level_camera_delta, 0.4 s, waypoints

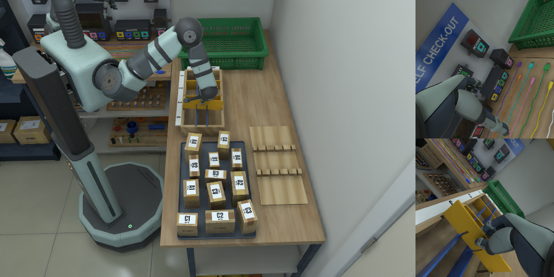R -24 989 1043, -4 99 10, -5 -11 99, 0, tips 13 33 104, 20 44 105, 5 43 105, -8 32 49. L -485 816 1504, 1 100 0, -31 1 -95, 81, tips 13 10 103, 18 -89 104, 3 -89 105, -11 -90 102. Base. Camera 1098, 0 77 64, 100 0 0

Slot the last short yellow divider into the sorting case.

R502506500500500499500t505533480i495484491m499482488r500501500 L500500500 B500500500
